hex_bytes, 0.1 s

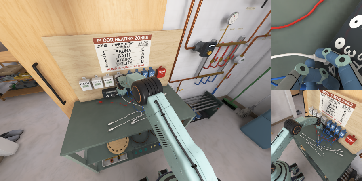R -136 624 641, -10 93 34, -27 -36 89, 20, tips 0 28 102, 14 -2 147, -7 -10 137. Base. Camera 685, 0 66 75, 100 0 0

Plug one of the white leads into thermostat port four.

80980E818800800800F78800800800800800800800800800800800800
